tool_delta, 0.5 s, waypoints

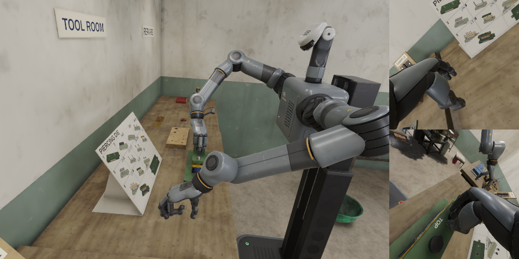R 57 490 973, -3 100 0, 16 0 -99, 24, tips 17 26 124, 25 66 124, 6 68 125, -13 42 58. L -14 519 561, 0 100 -1, 100 0 -6, 65, tips 17 -6 123, 27 -87 125, 6 -87 125, -13 -40 66. Base. Camera 633, 2 38 92, 100 -6 0

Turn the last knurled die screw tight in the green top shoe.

R498498501499501378505t500498500i500504500m500502500r500499505 L500499501500500500500t500500500i500500500m500499499r500500500 B500500500
